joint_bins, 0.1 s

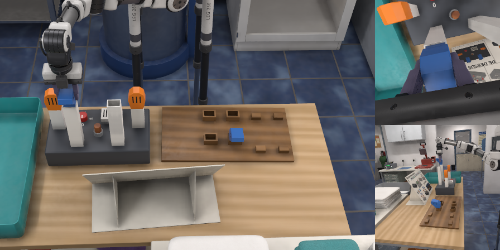R joints 62 110 -85 54 103 -106 -5, 766 -350 329, -1 0 -100, 0 100 0, 43. Torso joints 684. Base. Camera 1937 -79 1541, -65 6 -76, 6 100 3

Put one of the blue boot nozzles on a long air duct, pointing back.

128 127 128 129 128 129 129 77 128 128 128 128
